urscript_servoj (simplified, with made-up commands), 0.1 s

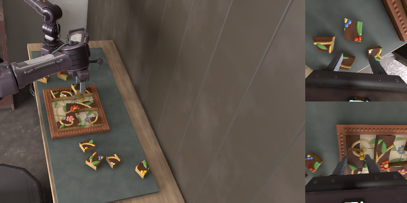R joints 97 -9 -114 71 -68 14 -10, 468 97 87, 0 -1 -100, 4 -100 1, 50. L joints 107 69 -126 121 -69 -5 -87, 376 303 78, 0 -1 -100, -71 -70 0, 72. Torso joints 789. Base. Camera 96 -1156 1245, 40 63 -67, 91 -38 18
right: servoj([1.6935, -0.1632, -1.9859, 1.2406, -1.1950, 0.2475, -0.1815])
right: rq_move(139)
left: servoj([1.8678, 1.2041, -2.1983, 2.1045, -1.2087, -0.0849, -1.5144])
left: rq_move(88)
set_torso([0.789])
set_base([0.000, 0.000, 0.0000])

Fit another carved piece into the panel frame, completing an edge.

right: servoj([1.6897, -0.1695, -1.9879, 1.2633, -1.1790, 0.2386, -0.2035])
right: rq_move(161)
left: servoj([1.8399, 1.3462, -2.1703, 2.0519, -1.2424, -0.1052, -1.8781])
set_torso([0.787])
set_base([0.000, 0.000, -0.0003])
